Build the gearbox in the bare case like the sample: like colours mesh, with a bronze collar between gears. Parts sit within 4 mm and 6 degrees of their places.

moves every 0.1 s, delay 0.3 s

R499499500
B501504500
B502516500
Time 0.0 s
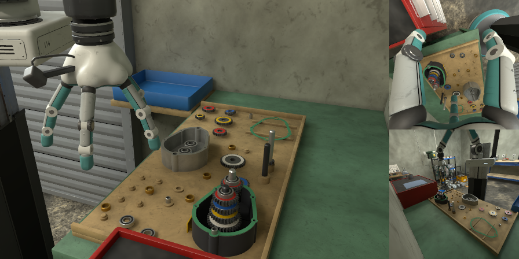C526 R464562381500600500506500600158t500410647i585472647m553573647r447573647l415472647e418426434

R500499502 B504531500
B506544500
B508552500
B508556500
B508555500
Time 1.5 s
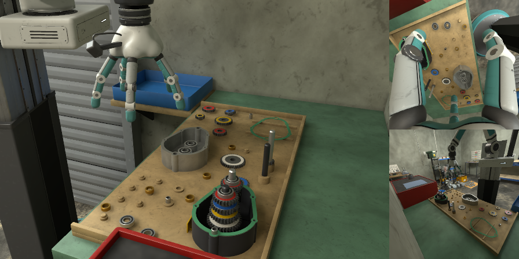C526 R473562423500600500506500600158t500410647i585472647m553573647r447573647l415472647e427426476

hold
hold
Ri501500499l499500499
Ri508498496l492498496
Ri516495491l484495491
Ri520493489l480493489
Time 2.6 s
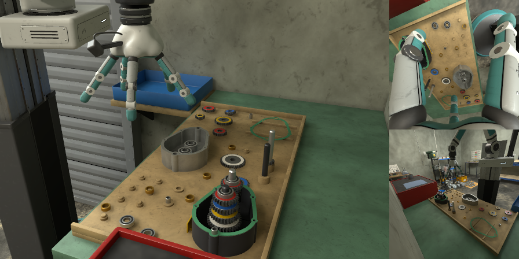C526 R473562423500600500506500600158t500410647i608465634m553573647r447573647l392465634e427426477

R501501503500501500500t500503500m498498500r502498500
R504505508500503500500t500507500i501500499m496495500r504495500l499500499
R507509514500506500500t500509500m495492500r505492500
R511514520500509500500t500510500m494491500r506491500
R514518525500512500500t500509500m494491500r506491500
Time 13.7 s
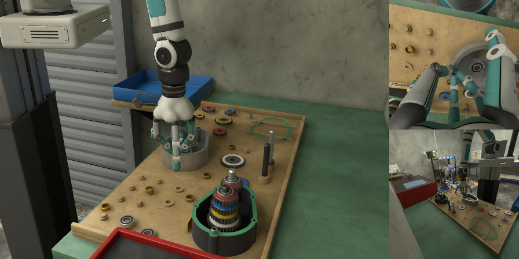C526 R487609456499600500591501540008t500489646i590471645m507510646r493510646l410471645e460450472

R498504501t500524483i503499498m486482485r514482486l497499499
R498503500t500519487i501500500m489486489r511486489l499500500
R498501500t500506497i498500501m496496497r504495497l502501501
R499498500t500499500m501501500r500501500l503501501
R499492499t500498500m501501500r500501500
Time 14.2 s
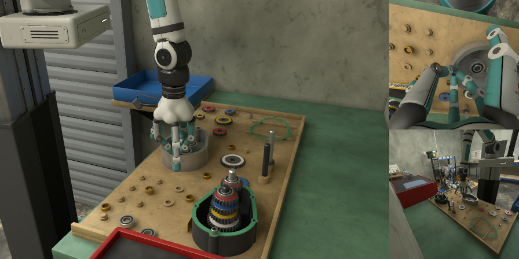C526 R487610456499600500591501540006t500490646i592470643m506509646r493510646l407470644e460451472

R498487499500500499500m501501500r500501500
R498489499t500499500r499501500
Rt500496501i508498496m502503500r498502500l491497495
R499499500i513496492l485495491
Rt500501500i521494485m499499500r501498500l478493485
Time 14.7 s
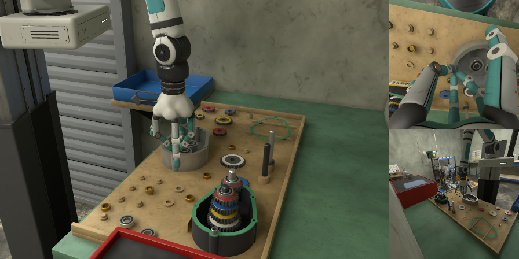C526 R487606456500600500592500540010t500488646i591470644m508511646r492511647l410471645e458447473

Rt500505500m498497500r503496500
hold
Rt500505500m497496500r503496500
Rt500505500m497496500r503496500
Rt500505500m497496500r504496500
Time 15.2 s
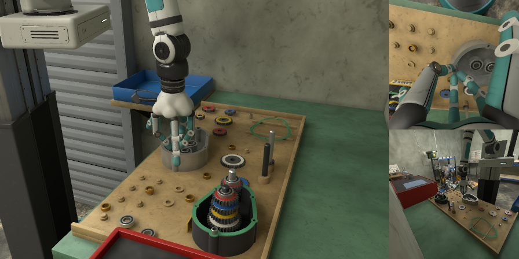C526 R487606456500600500591500540008t500489647i611464630m508510646r493510647l388464630e458447473

Rt500504500m495495502r505494502
R499502500t500503498m495495500r505495500
R499504500t500512493i498500502m491490492r509489492l502500502
R499506500t500520486i496501504m486484484r515481485l505501504
R498508501t500516491i494502505m489488488r512487489l506502506
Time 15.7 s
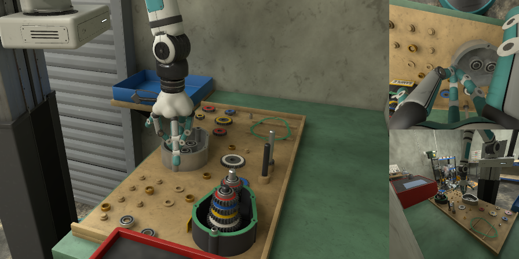C526 R487607456500600500591500540000t500494647i612464629m507507650r494506651l387464629e458448473

R497509501t500508496i494502505m493494494r508493494l506502505
R497510502t500505498i494502505m494495496r507494496l506502505
R497512502i494502505l505502504
R497513502i496501503l502501502
R497515502501500501500i499500500l499500499
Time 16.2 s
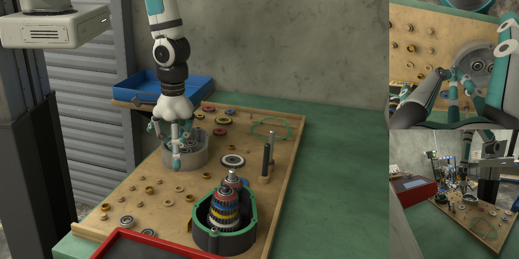C526 R487608456501600500592499540000t500496646i606466635m506506648r493505650l394466635e459449472

R496517502i502499498l498499498
Rl496498497
hold
Ri502500499r508493495
hold
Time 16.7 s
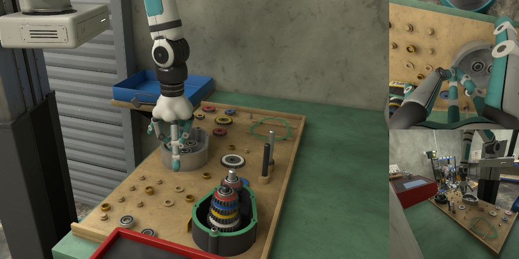C526 R487608456501600500591499540000t500496646i604466636m506506648r493506651l398467638e460450472

R497515502
R498507502
R499497501t500504498m496496497r506495496
R499489500t500502499m498499499r502498499l499500499
R498484500t500499500i501499499m500500499r500500499
